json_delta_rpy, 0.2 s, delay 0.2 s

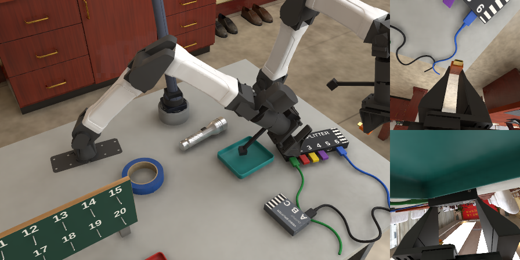R 295 245 26, 11 77 -63, -99 13 -1, 70. L 416 376 149, 29 9 -95, -33 94 -1, 19. Camera 891 -326 791, -68 30 -67, 41 91 0

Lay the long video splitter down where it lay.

{"right": {"position": {"x": 2.2, "y": 5.3, "z": 0.0}, "rotation": {"roll": 0.2, "pitch": 0.0, "yaw": 0.1}, "grip": 0.79}, "left": {"grip": 0.12}}
